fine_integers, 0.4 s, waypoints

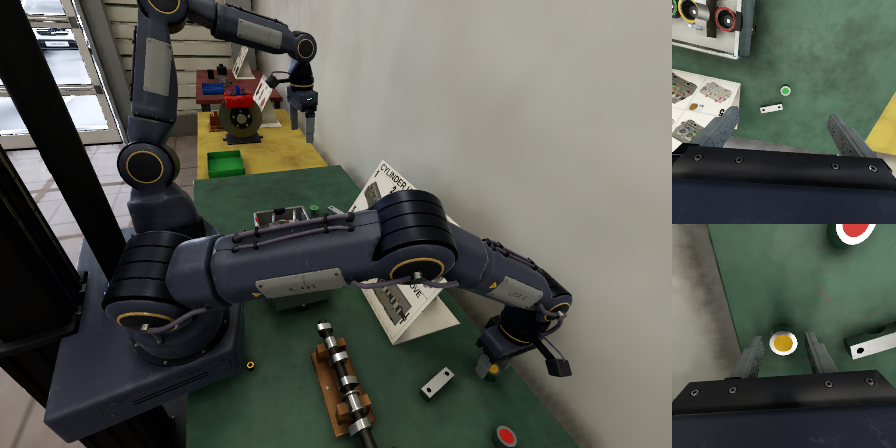R 604 -428 32, 0 0 -100, -99 13 0, 51. L 471 280 318, 0 0 -100, 0 100 0, 110. Base. Camera 122 -570 629, 41 71 -58, 88 -46 5
60446,-42844,3231,-20664,23661,21,5054,47061,27997,31816,-1,-31396,-18,11000,0,0,0

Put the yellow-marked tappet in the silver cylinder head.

60455,-42880,3245,-20664,23665,27,1854,47050,27998,31822,0,-31404,-24,11000,11,0,0
